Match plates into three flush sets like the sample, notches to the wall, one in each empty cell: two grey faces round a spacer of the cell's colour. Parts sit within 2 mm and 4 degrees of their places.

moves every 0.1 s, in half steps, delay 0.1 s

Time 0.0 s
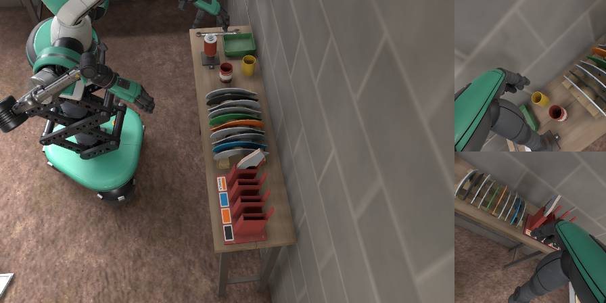C558 R436806484501600500600499495096t515488623i521606624m504606625r487607622l472604602e339798465 L496805574500600500400500505096t515512623i521394624m504394625r487393622l472396602e432794642

hold
Lm500502500
Li498500500m500519499r500511501l500502501
Li496500500m500544485r500542494l502524507
Li495500500m502555462r502564467l506554496
Lm502542456r503552448l507562468
Li498500500m502519468r502525456l504538454
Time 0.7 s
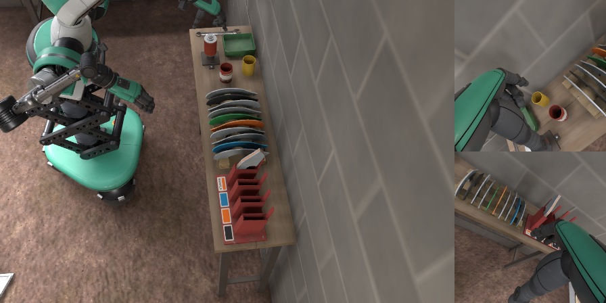C558 R436806484501600500600499495096t515488623i521606624m504606625r487607622l472604602e339798465 L496805574500600500400500505074t515512623i516395624m505452592r489457592l477449598e432794642

Ll502512462
Lm500501494r500500495l500500484
Lm500500496r500499495l501500494
R498494501 L498494501l500500498
R496482500e508500489 L496480500m500500498e491478500
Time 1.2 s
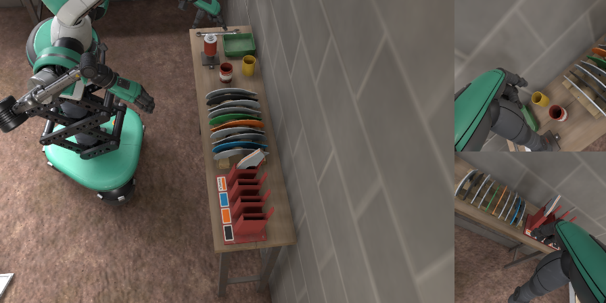C558 R435806484501600500600499495096t515488623i521606624m504606625r487607622l472604602e339798465 L496805575500600500400500505072t515512623i516395624m506457575r490460567l479461560e432794642

R496466500499500498500e513492482 L496462500499500498500e484458499
R496452500e515478481 L493448499e480442497
R494446501e515466485 L496444500e479442491
R498444501e512460489 L498444501e480442488
R500448500500500500500e508456494 L501450502e481444490
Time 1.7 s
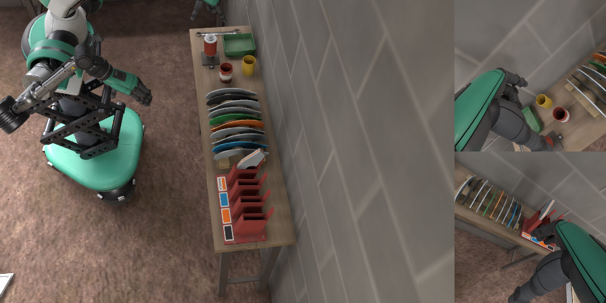C558 R434793484501600500600499495096t515488623i521606624m504606625r487607622l472604602e343792461 L495791574501600499400501505072t515512623i516395624m506457574r490460566l478461560e426781640

R503454501e504458495 L503458501e483450493
R503458501e503458496 L502460499e485454492
R500460500e501458497 L500460500e486454491
R500460500e499458498 L500460500e487456493
R500460500e499458498 L501462502e487458493
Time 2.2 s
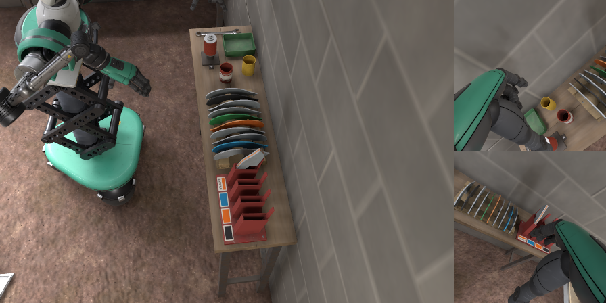C558 R435782484501600500600499495096t515488623i521606624m504606625r487607622l472604602e343781460 L495780574501600499400501505072t515512623i516395624m506457574r490460566l478461560e422768638

R503462501e499456498 L503462501e488458490
R503462501e497456499 L503462501e488456490
R503462501e499456498 L502464499e488458490
R503468501e501462497 L502470499e492462493
R503480501501500502500e503474494 L503482501501500502500e495468498
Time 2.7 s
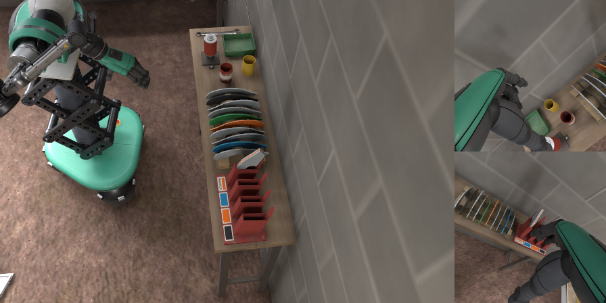C558 R435773484501600500600499495096t515488623i521606624m504606625r487607622l472604602e343769460 L496771574501600499400501505072t515512623i516395624m506457574r490460566l478461560e420757635

Re504490495
R502500499
hold
hold
hold
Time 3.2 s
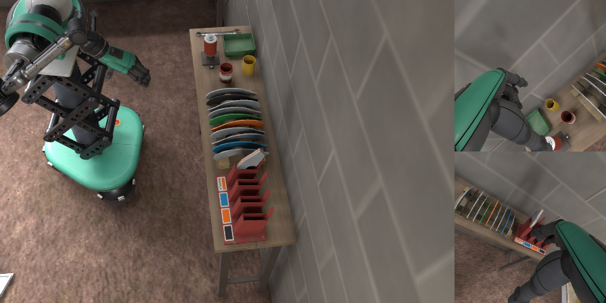C558 R436772484500600500600500495096t515488623i521606624m504606625r487607622l472604602e344768460 L496771575500600500400500505072t515512623i516395624m506457574r490460566l478461560e419756635

B500499500
B501496500
B503489500
B506481500
B508474500
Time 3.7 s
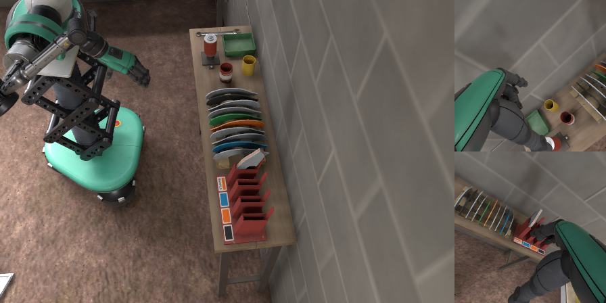C558 R436771481501600500600499495096t515488623i521606624m504606625r487607622l472604602e345768455 L497770572500600499400500505072t515512623i516395624m506457574r490460566l478461560e420755631

B510468500
B512461499
B514455499
B516450500
B517445500
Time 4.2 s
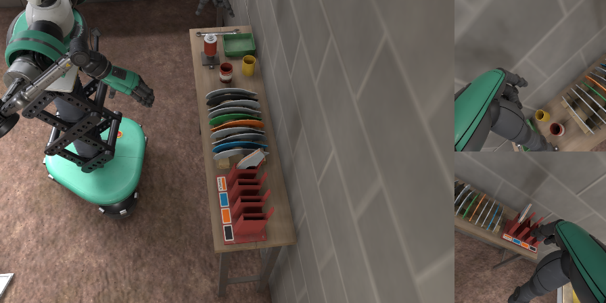C558 R442772459500600500600500495096t515488623i521606624m504606625r487607622l472604602e350768434 L502770550500600500400500505072t515512623i516395624m506457574r490460566l478461560e426755610

B518441500
B519437499
B520434499
B521432499
B521431500
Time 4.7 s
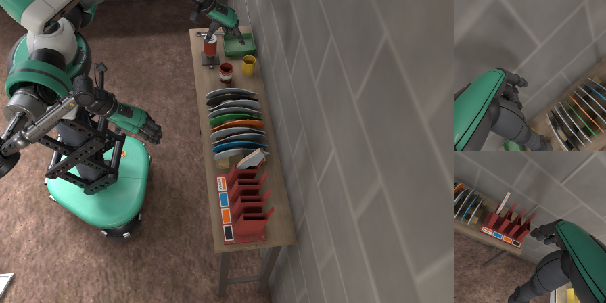C558 R450772425500600500600500495096t515488623i521606624m504606625r487607622l472604602e358768401 L511770516500600500400500505072t515512623i516395624m506457574r490460566l478461560e435755577

B522430500
B522429500
L500500500 B522430499
B521432499
B520434499
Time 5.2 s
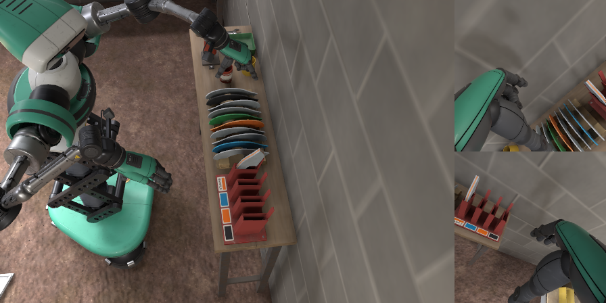C558 R460772388500600500600500495096t515488623i521606624m504606625r487607622l472604602e368768365 L521771478500600500400500505072t515512623i516395624m506457574r490460566l478461560e445755540

B519437500
B518441500
B517446500
B515451499
B513456499
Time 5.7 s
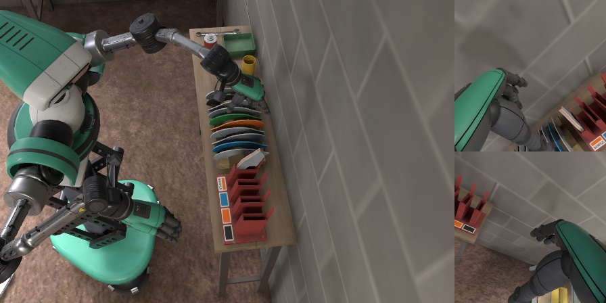C558 R468772357500600500600500495096t515488623i521606624m504606625r487607622l472604602e375768334 L529771448500600500400500506072t515512623i516395624m506457574r490460566l478461560e452755510

B512462500
B510468500
B508475500
B505482500
B503489500
